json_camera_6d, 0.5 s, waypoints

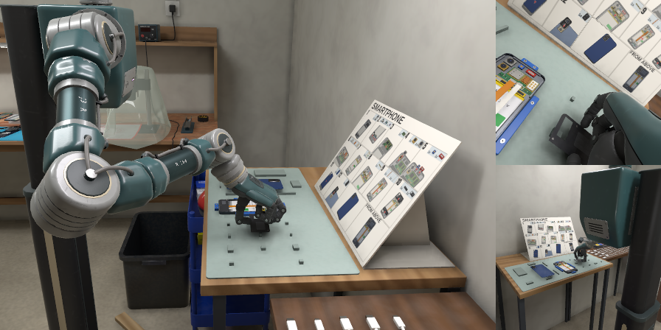R 27 140 921, -2 92 38, 100 -2 9, 23, tips 17 21 106, 17 73 107, 6 45 65, -10 42 57, -22 41 52. Base. Camera 1306, 2 -94 -33
{"arm": {"position": [0.027, 0.140, 0.921], "rotation": [-0.085, -0.384, 0.919, 0.996, -0.016, 0.086], "gripper": 0.023, "thumb": [0.017, 0.021, 0.106], "index": [0.017, 0.073, 0.107], "middle": [0.006, 0.045, 0.065], "ring": [-0.010, 0.042, 0.057], "little": [-0.022, 0.041, 0.052]}, "base": [0.000, 0.000, 0.000]}

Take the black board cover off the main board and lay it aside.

{"arm": {"position": [0.026, 0.149, 0.922], "rotation": [-0.122, -0.265, 0.956, 0.992, -0.022, 0.121], "gripper": 0.008, "thumb": [0.017, 0.025, 0.106], "index": [0.017, 0.069, 0.106], "middle": [0.006, 0.045, 0.065], "ring": [-0.011, 0.042, 0.057], "little": [-0.021, 0.041, 0.053]}, "base": [0.000, 0.000, 0.000]}
